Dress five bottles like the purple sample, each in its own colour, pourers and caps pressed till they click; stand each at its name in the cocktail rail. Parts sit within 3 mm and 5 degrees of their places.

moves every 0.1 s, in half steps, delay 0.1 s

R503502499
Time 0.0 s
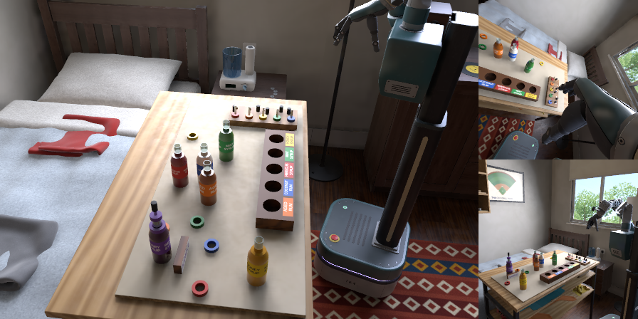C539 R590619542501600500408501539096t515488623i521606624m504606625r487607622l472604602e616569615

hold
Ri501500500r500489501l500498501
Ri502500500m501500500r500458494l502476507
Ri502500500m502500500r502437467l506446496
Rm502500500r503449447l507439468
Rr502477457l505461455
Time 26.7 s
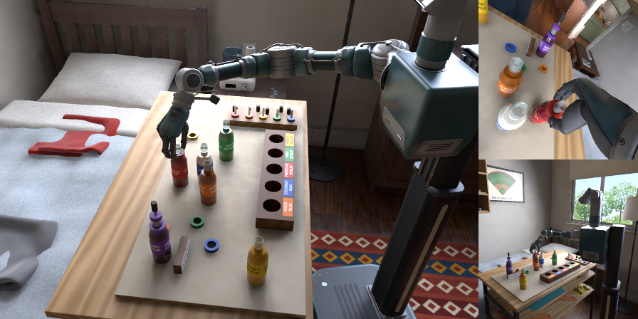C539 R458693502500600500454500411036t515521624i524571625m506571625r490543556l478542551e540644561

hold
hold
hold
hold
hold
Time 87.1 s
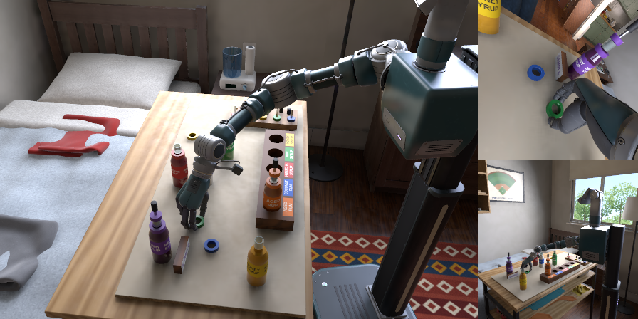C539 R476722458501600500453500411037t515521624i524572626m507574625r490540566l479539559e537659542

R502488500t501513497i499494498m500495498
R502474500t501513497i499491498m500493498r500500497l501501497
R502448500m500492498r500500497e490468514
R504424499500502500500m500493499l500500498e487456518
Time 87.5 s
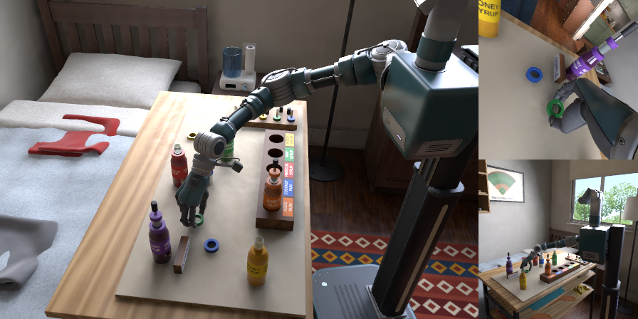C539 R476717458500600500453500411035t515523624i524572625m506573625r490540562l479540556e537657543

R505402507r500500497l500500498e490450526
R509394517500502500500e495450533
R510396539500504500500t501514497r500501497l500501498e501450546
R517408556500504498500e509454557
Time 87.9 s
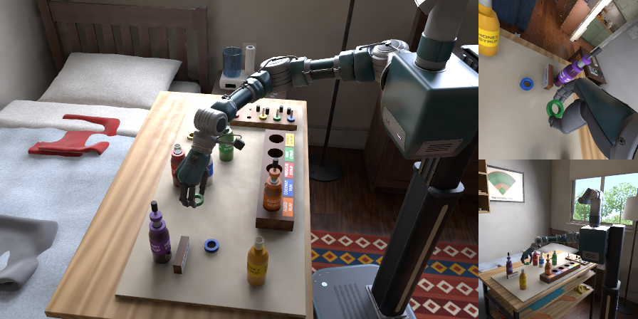C539 R477696462500600500452500412035t515522624i524572625m506573625r490540559l479540553e536647551

R520424576500508498500
R524440589500510500500i499493499r500501498l500501498
R525460599500512500500
R528474605500512498500
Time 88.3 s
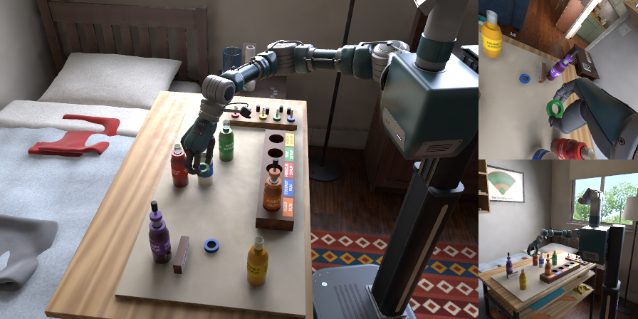C539 R481683480500600500446500416035t515522624i524572625m506573625r490541556l478541551e542641567

R528484607500510498500r499502499
R528484607502508500500e562476576
R528488607502508500500e565474571
R528486607500510500500
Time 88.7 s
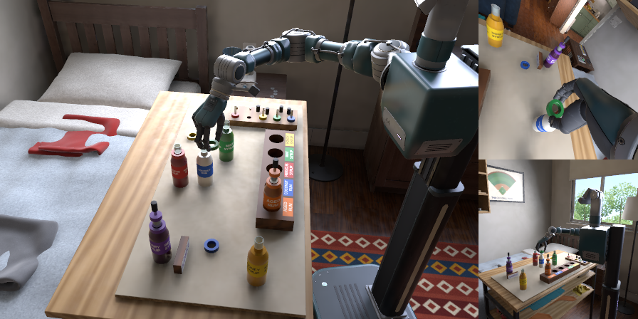C539 R488679506500600500440500420035t515522624i523572625m506573625r490543556l478541551e555637583

R528488607500512498500
R526488607500512498500
R526492603502510500500
R525496595502508500500
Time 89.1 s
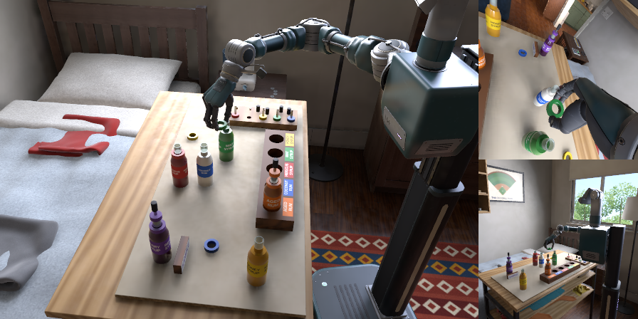C539 R492677525500600500434500425035t515522624i523572625m506573625r490543556l478541551e571633595

R521500574
R514506551
R508510523
R503510506
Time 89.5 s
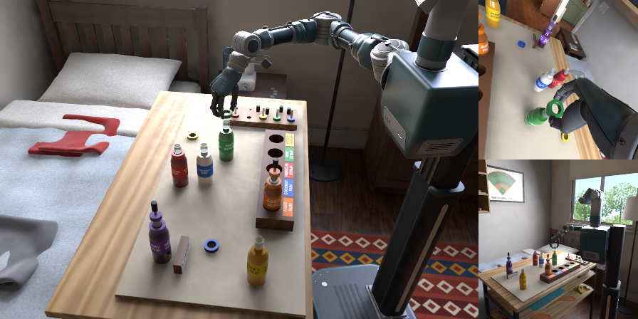C539 R495677537501600500433500426035t515522624i523572625m506573625r490543556l478541551e579631599

R502508498
hold
hold
hold
R502510498
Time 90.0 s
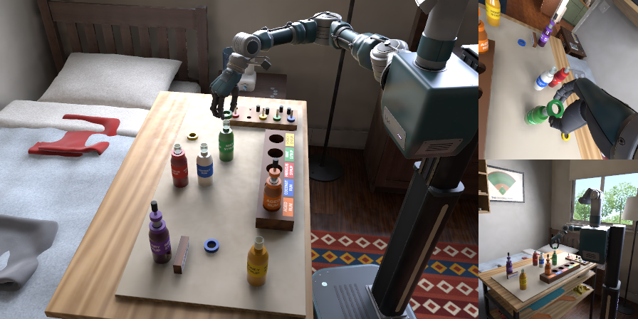C539 R495678537501600500433501426035t515522624i523572625m506573625r490543556l478541551e579631599

R502520498
R501528496
R501530496
R502532498
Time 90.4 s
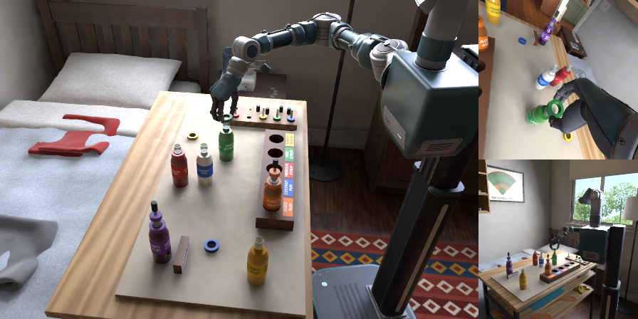C539 R495683537501600500433501426035t515522624i523572625m506573625r490543556l478541551e578632599

R502534500
R502538498
R504540497
R502530498
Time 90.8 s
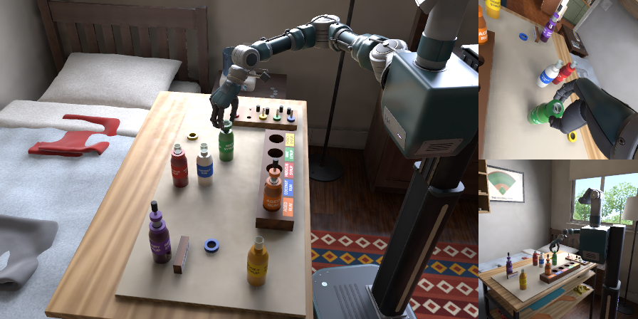C539 R495691537501600500433501426035t515522624i523572625m506573625r490543556l478541551e578634598

R502516500
R502506498
hold
hold
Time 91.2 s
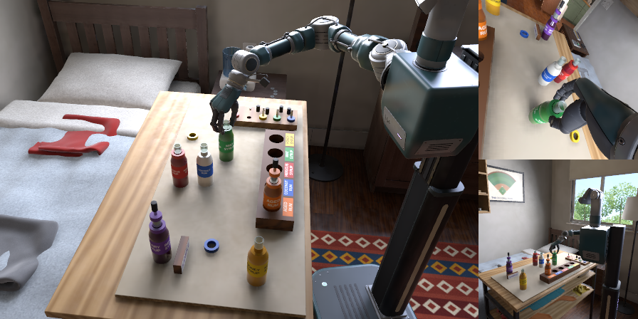C539 R495693537501600500433501426035t515522624i523572625m506573625r490543556l478541551e578634598

Rt500507499i500496499m500497499
R502496498t500501500i500500501m500499500
R502486498t500499500i500501500m500501500
R504474497t500499500i500502500m500502500
R504456499t500498500i500502500m500502500
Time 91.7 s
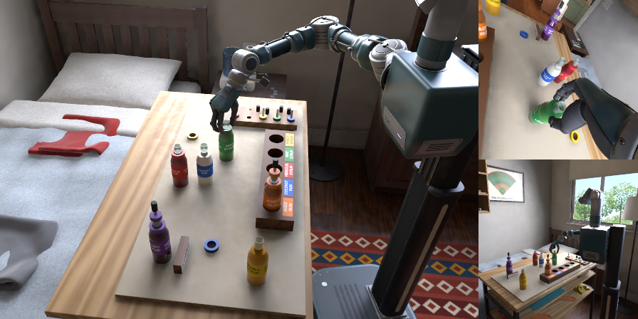C539 R495691537501600500433501426038t515520624i524573626m506574625r490543556l478541551e578634598

R504444501t500498500i500503500m500503500
R512452510t500498500
R524472523t500498500i500502500m500501500r500498504l500500503
R538490537500496500500r500499504l500499503
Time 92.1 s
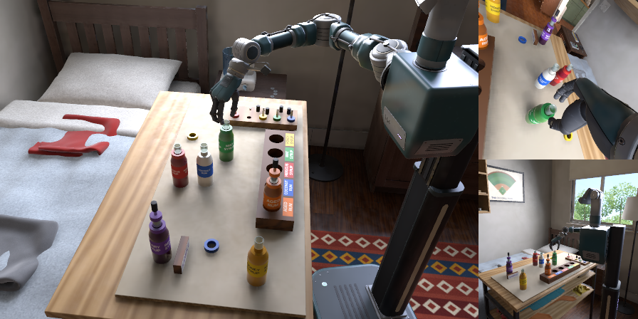C539 R496682538501600500433501426043t514519624i524576626m506577625r490543556l478541551e581631600

R545500546500490500500t500501500i500499500m500498500r500498507l501498506
R545506546500480500500l500499504
R541508544500468500500r500500504l500500503
R546512550500462500500r500500502l500500502
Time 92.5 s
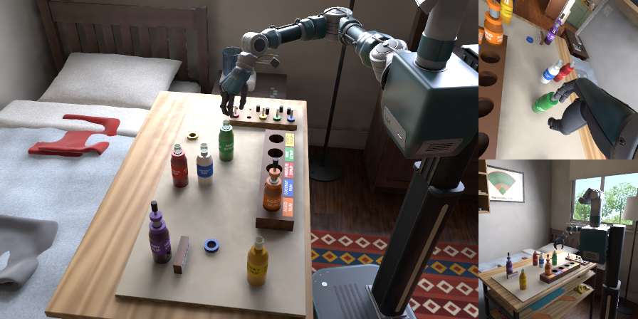C539 R505681549501600500443500418041t515519624i524575626m506575625r490541563l478540557e590627603

R556516560500460500500r500500502
R570520572500462500500
R575520582500462500500r500500502l501500501
R577522583500460500500
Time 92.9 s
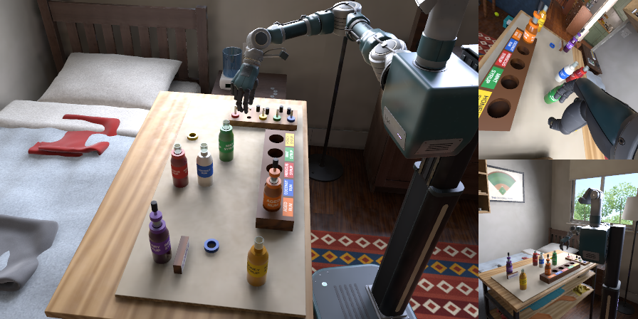C539 R516684561500600499464500407041t515519624i524575626m506575625r490541565l478539558e600621605

R573522580500460500500e535488505
R563522571502460500500
R553520559502460500500
R546520548502462500500
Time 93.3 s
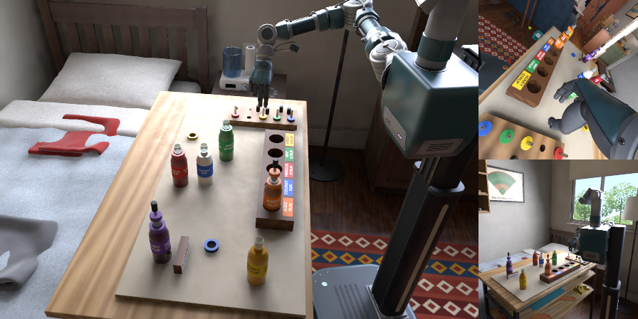C539 R530688577500600499492499400041t515519624i524575626m506575625r490541566l479540559e606619605

R541522540500466498500
R541530544500478498500
R543542546502490500500
R536546537
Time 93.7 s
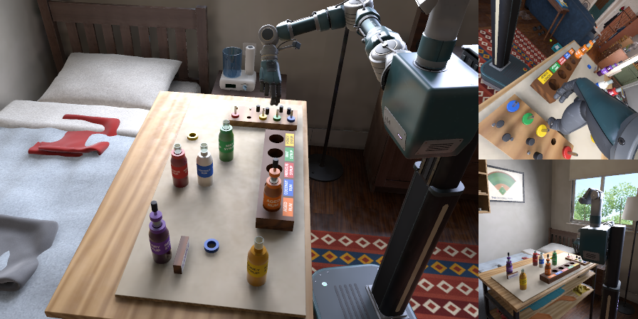C539 R538694587501600499511499401041t515519624i524575626m506575625r490541566l479540559e607618605

R523542521500498500500
R509528507500498500500
R502516500
R500508498
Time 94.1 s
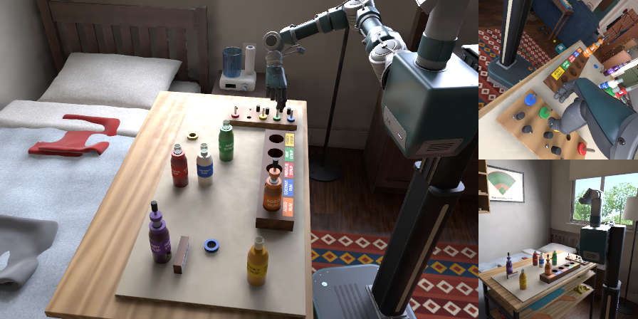C539 R542701591501600499513499401041t515519624i524575626m506575625r490541566l479540559e607618605

R502504498
hold
hold
R502506498
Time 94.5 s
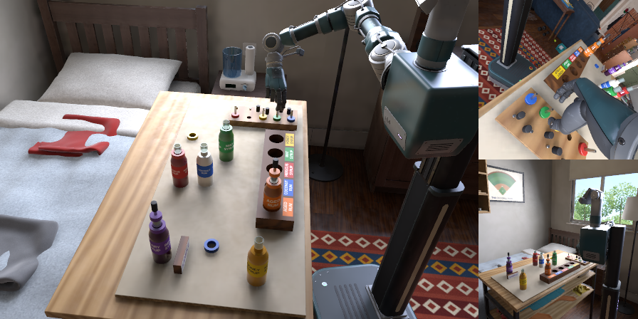C539 R542701591501600499513499401041t515519624i524575626m506575625r490541566l479540559e607618605

R502516498
R502532498
R502542498
R500548498
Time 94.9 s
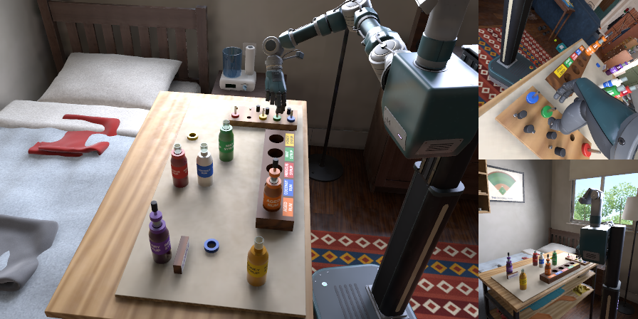C539 R542707591501600499513499401041t515519624i524575626m506575625r490541566l479540559e604620605

R502548498
R502538498
R502522498
R502512498
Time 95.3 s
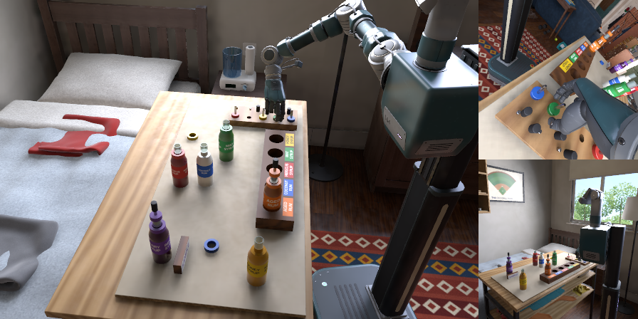C539 R542715591501600499513499401041t515519624i524575626m506575625r490541566l479540559e601622605

Rt500502500i500496499m500497500
R502504500t500505500i500493499m500495500
Ri500494500m500495500
Rt500504500i500496500m500495500
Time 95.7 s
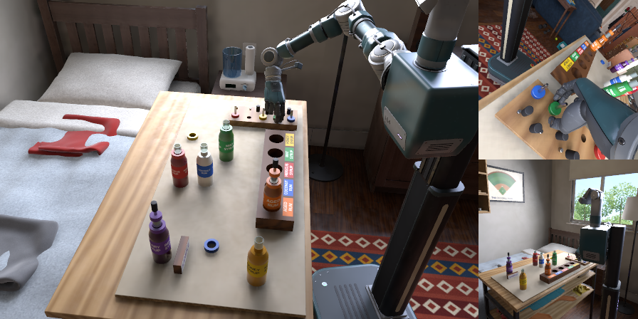C539 R542716591501600499513499401032t515523624i524569625m506571625r490541566l479540559e601623605

Rt500504500i500496500m500495500
Rt500504500i500497500
Rr500500499
Rt501507498i499497499m500497498r500500498l500500499
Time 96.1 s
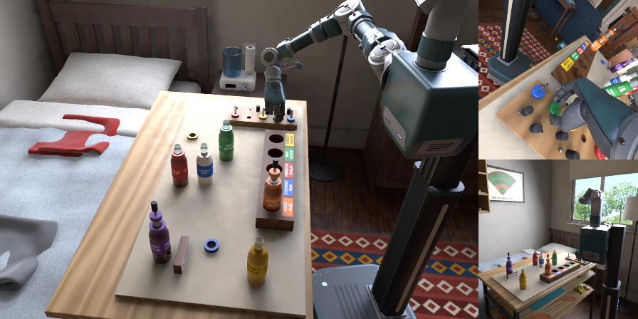C539 R542715591501600499513499401026t515526624i524567626m506567626r490541566l479540559e601623605

R502490498t501512497i499494499m500495498r500500497l500500497
R502478498t501512496i499494498m500494497r500500497
R502460498t501513497i499492498m500493498r500500497l501501497
R499448494500502500500t501512497r500500497
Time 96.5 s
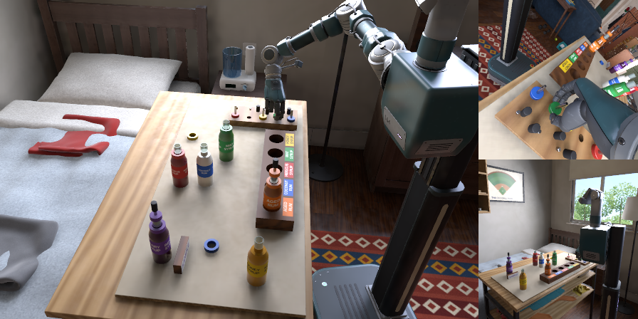C539 R542711591501600499513499401023t515528624i524566625m506566625r490540563l479540556e603621605

R485436478r500500497l501501498
R472432464500504500500t501513497r500500497l500500498
R465442457500508500500
R465456457500516500500r500501497l500500498
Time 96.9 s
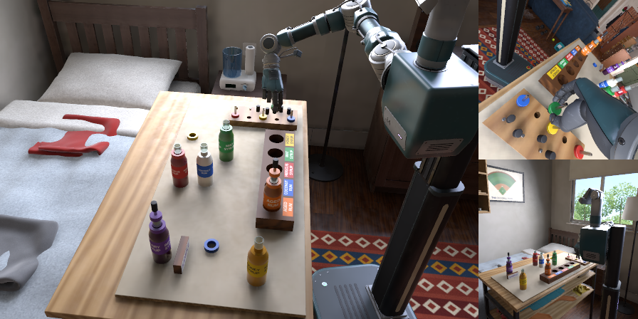C539 R537698585500600500510500400023t515527624i524565625m506565625r490540559l479540554e605619605

R465466457500526500500
R463468455500532500500t501511497i499494498m500495498r500501498l500501498
R457466446500536500500i499494499r500501498
R448464435500536500500t500510498i499495499
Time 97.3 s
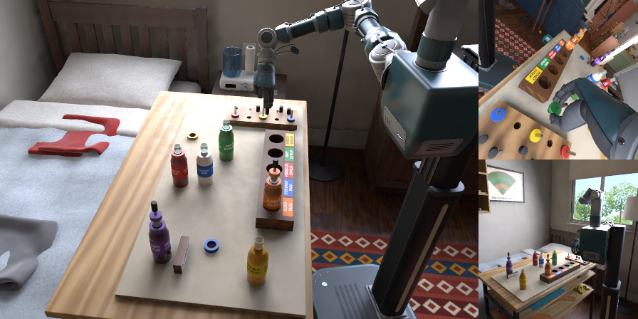C539 R529691576501600500489500401023t515527624i524565625m506565625r490542557l478541551e604619605

R440462426500536500500r499501499
R436460423500536500500m500496499
R436458423500536500500t501509498i500495499r500501500
R438458423500534502500t500507498i500496499m500497499
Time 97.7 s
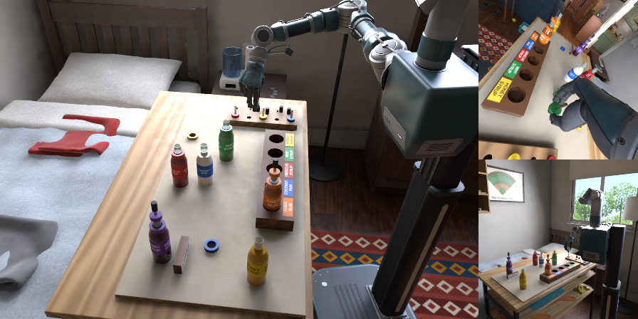C539 R515683561502600500464501407023t515527624i524565625m507566625r490542556l478542551e598623605

R442464428498536502500t500505499i500497499m500498499
R448468437498536500500t500503499i499498499r500500502l501500501
R458474448500536500500r500499503l501499502
R465478455500536500500t501507498i499497499m499497499
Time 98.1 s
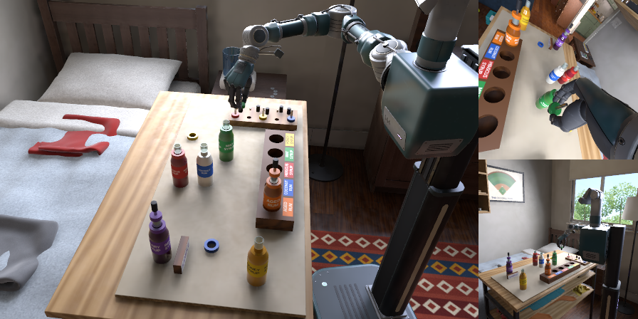C539 R504676548501600500442501418024t514526624i524565625m507566625r490542558l479541552e589627603

R467480454500526502500t501512498i499495499m499495499r499500500e466508491
R464482453500514502500t502514497i499493499m500494499r500501498l500501499e455510485
R467490456m500494498e453508483
R477498467t501512497r500501498
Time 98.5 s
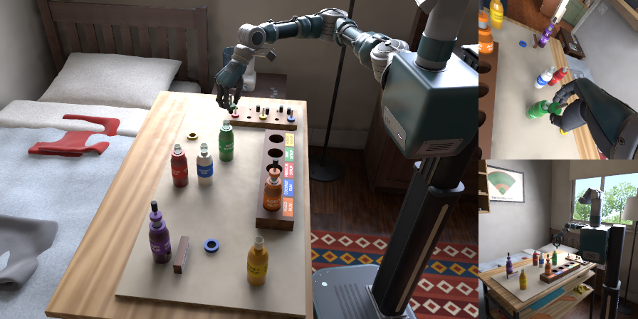C539 R497673539501600500432501426023t515528624i524565626m506566626r490543557l478541552e581629600

R489504483t500508498i500494498m500495498l500500499
R499506494t500506499i500496499m500497499
Rt500505499i500497499
Rt500504499m500498499r500499502l501499502
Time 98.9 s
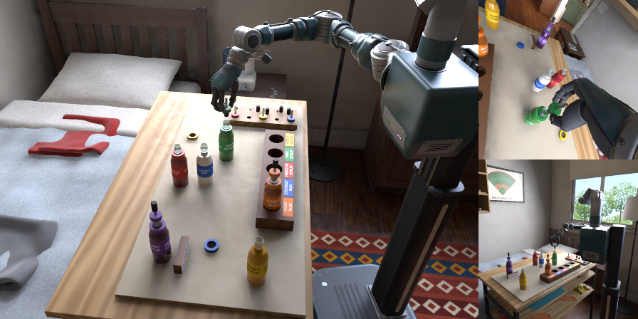C539 R495673537501600500432500426024t515527624i524565625m506565625r490543556l478541551e579630599

R502502498t500504499i499498499r500499503
Rt500503500i499499500m500499500r500499504l501499503
Rr500499503l500499503
R504508497t501507499i500497500m500498500
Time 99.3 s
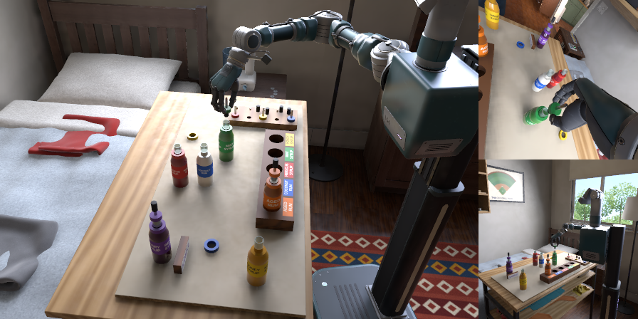C539 R495674537500600500432500426025t514526625i524566626m506566626r490542560l479540554e579630599

R503518495t501505498i500497499l500500501
R503526495t501504499m500498499
R501528496t500503499i500498499
R502530498t500502500r500500501
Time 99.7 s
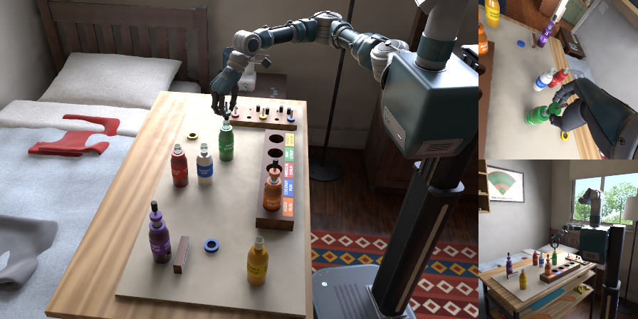C539 R495678537501600500432500426024t515526624i524565625m506566625r490541561l478540555e579631599

R502528500t500505499
R502520500500500500500t501508498i499497499m500497499r500500499
R504512497r500500498l500501499
R504506497r500501497l500501498
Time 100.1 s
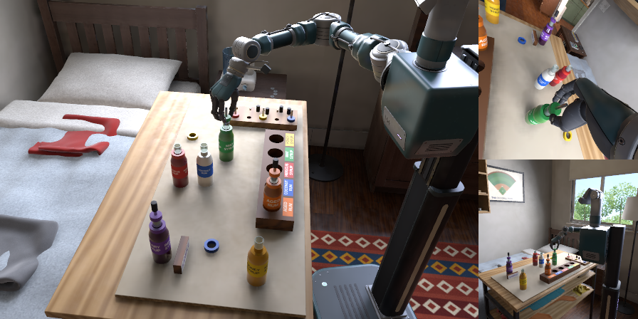C539 R495682537501600500432501426024t515527624i524565625m506566625r490541561l478540555e579631599

Rt501509498i499495499m500495499
Rt501511497i499493498m500494498r500501498l500501498
Rt501512497r500501498l500501498
Rt501509498i499495499m500496498
R502494498t500503500i500499500m500499500r500499500l500499500
R502488500t500499500i500501500m500501500r500499501l500499501
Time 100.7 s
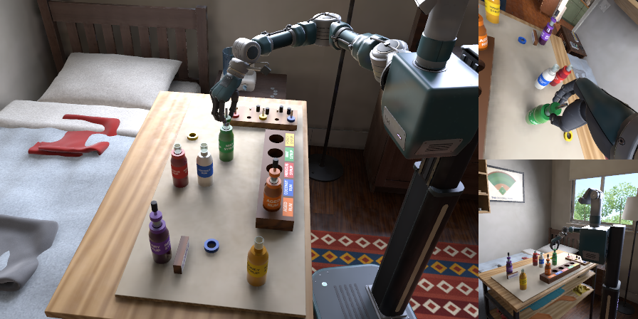C539 R495683537501600500432500426023t515527624i524565625m506565625r490543557l478542552e579631599

R504486499t500499500i500502500m500501500
R504488499t500498500i500502500m500502500
R504492499t500498500i500503500m500503500
R502494500t500503500i500497500m500497500r500498508l501498507
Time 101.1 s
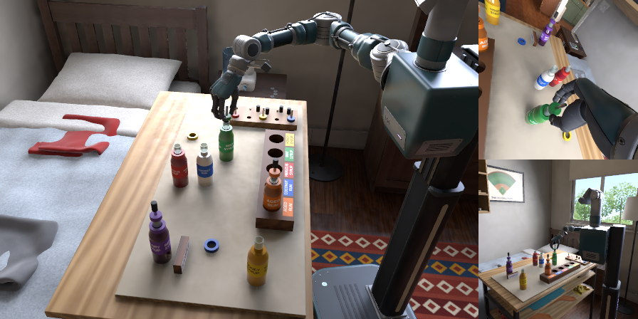C539 R495680537501600500432500426027t515525624i524567625m506568626r490542558l478541553e579631599

Rt500510500i500491500m500493500
R502498498t500507500i500494500m500494500l501499505
Rt501506499i499498499m500497499r500501501
R502502498t500501500i500498500m500497500
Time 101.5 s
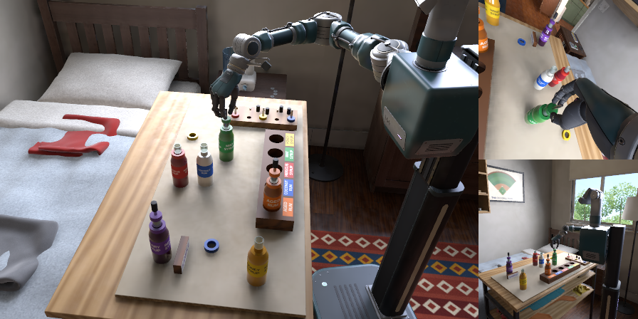C539 R495679537501600500432500426015t515532624i524561625m506562626r490540566l479539560e579631599

R504504497t500503500i500496500m500495500
R504506497m500496500r500500501
R504512497t500503499i499499499m500498499
R502518500t501508498i499497499m500496498r500500498l500500498
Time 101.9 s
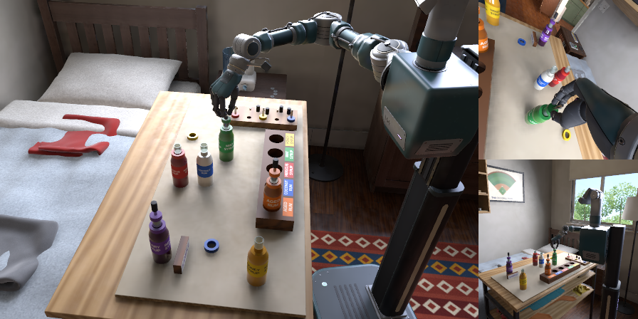C539 R495680537501600500432500426008t515535624i524558625m506558625r490540566l479539559e579631599

R504528499t500499500i500500501m500499500r499500500l501500500
R506536499t500504499i500498500m500498500r500500499
R506546501t501509497i499497499m500497499r500500497l500501498
R506552501t502513496i499497499m500497498r500500497l500500497
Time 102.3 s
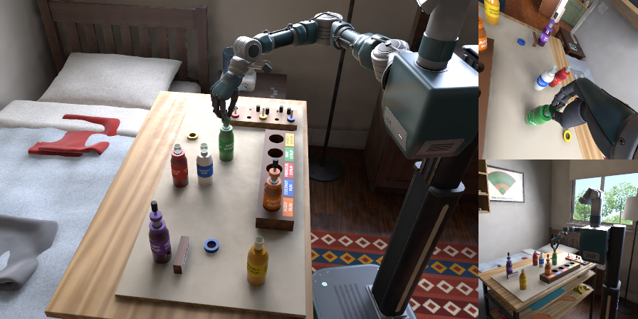C539 R495681537498600499432498427006t514534624i523555624m506555624r490540565l479539559e579631599

R507552503t502513496r500500497
Rr500500497l501500498
Rl501501498
hold
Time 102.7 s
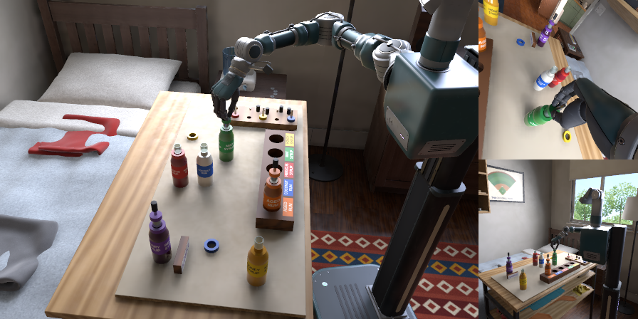C539 R495681537498600498432497427006t514535624i523556624m506555623r490540560l479540555e579632599

R504550501r500500497l500500498
R504538501
R502526502r500501497l500500498
R502512502
R502502502
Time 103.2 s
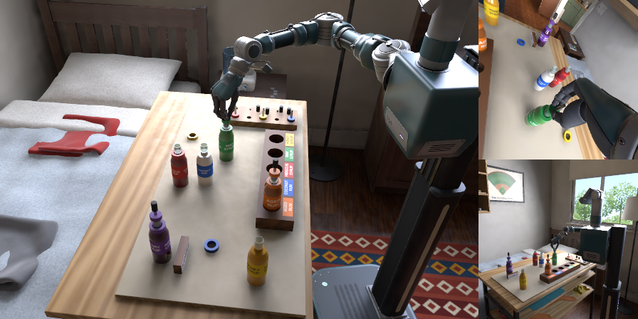C539 R495681537500600499432499426005t514535624i523556624m506555623r491541557l479540553e579632599

R502496502t502509498i500499500m500499500r499500502l500500501
R502490498t500501500i501503501m500504501r500499506l501498503
R503482495t500493501i501507501m500508502r500499505l500499504
R503470495t499491501i501507500m500508501l500499504
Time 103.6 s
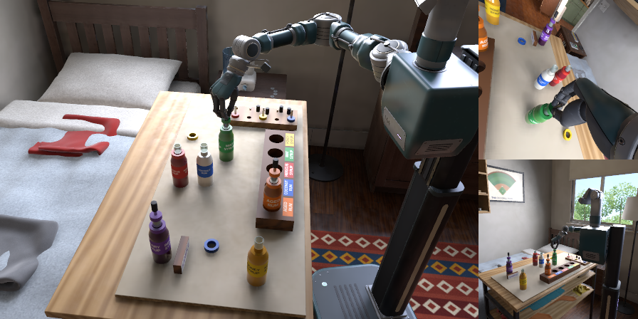C539 R495679537501600500432500426007t515537624i524558625m506558625r490540562l479539555e579631599

R504454497t499492501m500505501r500500502
R504442501t500497500i500502500m500501500r500500502
R507442509r500500502l501500502
R513456520r500500502
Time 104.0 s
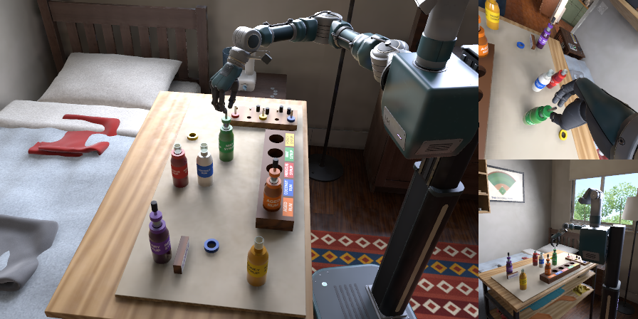C539 R495670537501600500432500426018t515530624i524563625m506563625r490540564l479538558e579629599

R523480545l500500501
R531504568500498500500t500497500i500503500m500503500r500500501l500501501
R539528583500496500500
R540542589500496500500
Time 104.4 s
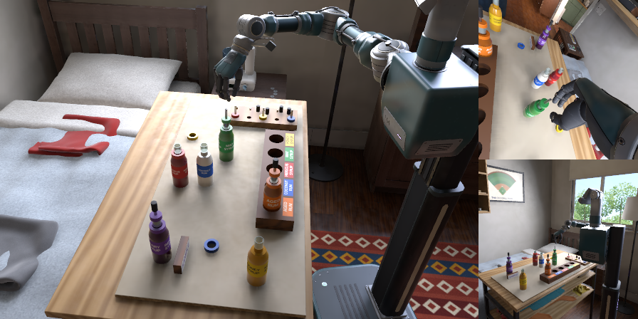C539 R499667548500600500433500426020t515529624i524565625m506564625r490540565l479539559e589626603

R542552589500496500500
R540556589500496500500
R540556587500496500500
R540556589
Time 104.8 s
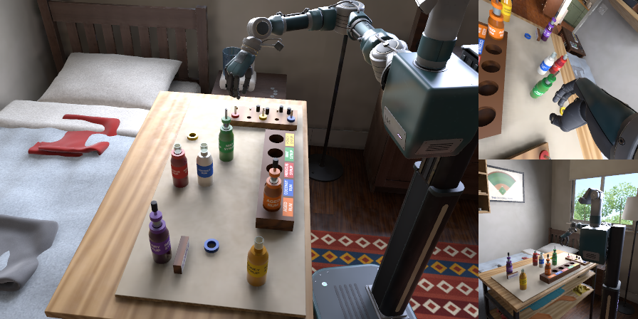C539 R508677567501600499435500424023t515528624i524566625m506566625r490540566l479539560e601621605

R542556589502496500500
R542556589
R540556587500496500500e514498502
R540556587500496500500e510508502
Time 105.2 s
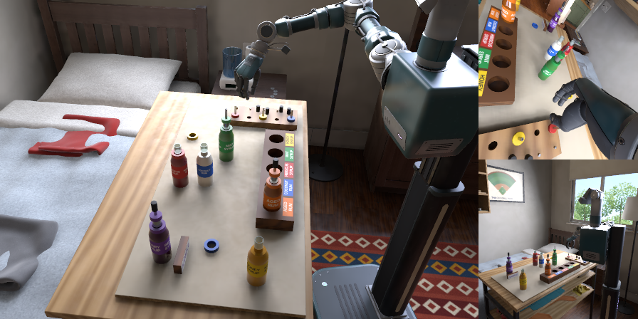C539 R516689586501600500437500423023t515528624i524566625m506566625r490540566l479539560e606618605

R537556581500494500500e504506499
R533554572e494508501
R526548553
R517534534
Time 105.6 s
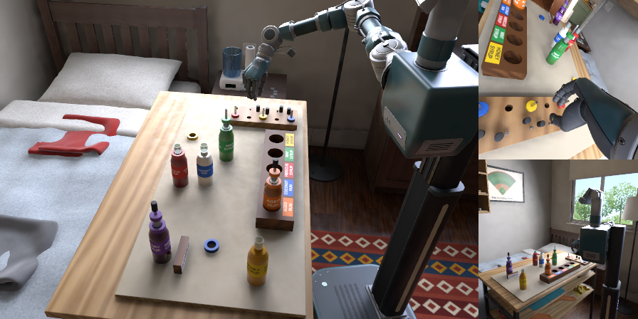C539 R522700602501600499439500421023t515528624i524566625m506566625r490540566l479539560e606620605

R510522515
R505514503
hold
hold
